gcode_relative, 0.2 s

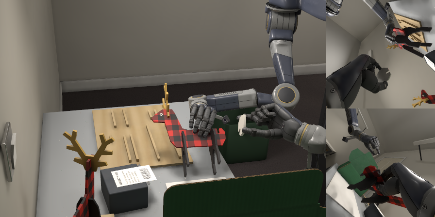R 562 41 971, 63 69 -35, -6 50 87, 0, tips 14 38 124, 20 54 125, 4 52 126, -12 49 120, -27 50 108. L 553 222 1098, 92 -38 7, 38 92 -10, 25, tips 15 -19 124, 14 -73 125, 6 -45 63, -10 -43 56, -22 -42 51. Base. Camera 1207 1021 1662, -41 -79 -46, -89 45 1

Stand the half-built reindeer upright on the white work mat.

T1 G91 G1 X2.5 Y9.9 Z-7.2 A-6.1 B0.5 C1.4 S0.0
T1 M100 (index) 0.2 1.9 1.4
T2 G91 G1 X0.0 Y0.0 Z0.0 A0.0 B0.0 C0.0 S9.8
